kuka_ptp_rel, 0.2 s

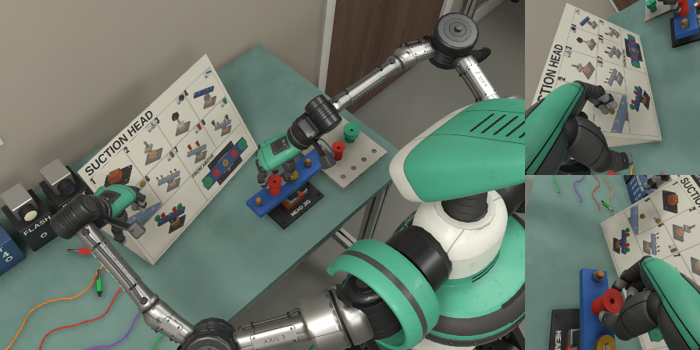R joints 113 25 -101 110 84 -47 30, 422 102 983, -1 2 -100, 49 87 1, 11, tips 15 28 124, 16 63 125, 6 45 63, -10 43 56, -22 41 51. L joints 65 61 -23 74 95 -99 -52, 520 419 1052, 1 0 -100, -51 86 0, 65, tips 15 -7 125, 24 -87 126, 7 -87 125, -10 -41 66, -21 -39 59. Torso joints 236. Base. Camera -102 610 2099, 41 -37 -83, -68 -74 -1

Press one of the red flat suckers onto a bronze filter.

R: PTP_REL {A1 -0.03, A2 0.00, A3 -0.33, A4 0.32, A5 -1.04, A6 0.20, A7 0.53}
R: GRIP(0.0)
R: SET_index({index_x 0.2, index_y 0.2, index_z -0.9})
L: GRIP(65.2)
